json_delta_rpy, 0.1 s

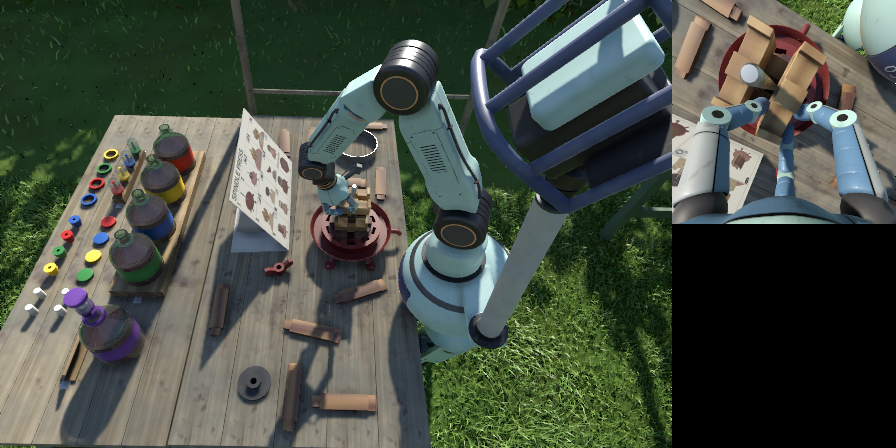R 254 -182 215, -35 -20 -91, -3 98 -20, 27, tips 0 -27 147, 14 13 144, -14 13 144. Base. Camera 290 618 1165, -1 -61 -79, -100 -2 3

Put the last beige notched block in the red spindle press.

{"arm": {"position": {"x": -0.3, "y": -2.3, "z": -1.2}, "rotation": {"roll": -0.2, "pitch": 1.5, "yaw": 0.0}, "grip": 0.09}}
